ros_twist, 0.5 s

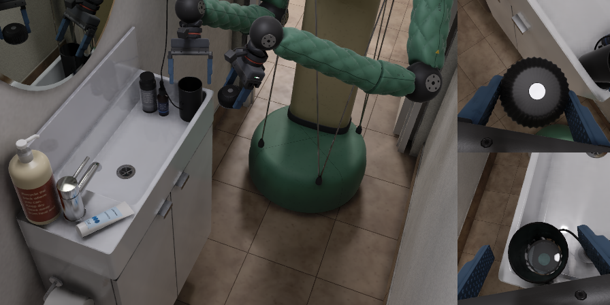R 623 -291 145, 58 25 -78, 40 -92 0, 100. L 677 -137 184, 28 -31 -91, -74 -67 -1, 71. Camera 1805 268 1247, -64 -23 -73, -37 93 3

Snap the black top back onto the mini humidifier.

right_twist: {linear: {x: 0.002, y: 0.003, z: -0.028}, angular: {x: 0.25, y: -0.61, z: -0.07}}
right_gripper: {position: 0.100}
left_twist: {linear: {x: -0.009, y: -0.020, z: 0.002}, angular: {x: -0.01, y: -0.01, z: -0.03}}
left_gripper: {position: 0.061}
